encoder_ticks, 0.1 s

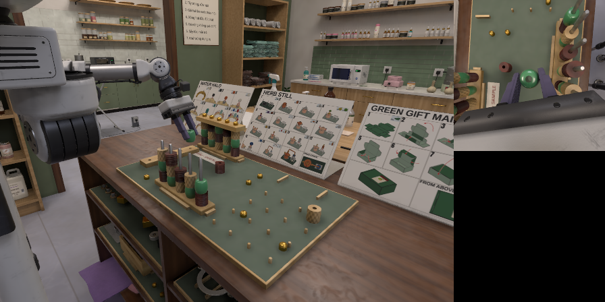R joints -95 100 82 122 55 71 50, 607 111 176, 14 -48 -87, -96 -27 -1, 34. Torso joints 604. Base. Camera 137 -560 431, 64 68 -36, 73 -69 1
963,3188,2978,3440,2673,2856,2616,34,604,0,0,2048

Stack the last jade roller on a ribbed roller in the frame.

940,3193,2922,3508,2629,2885,2626,22,604,0,0,2048
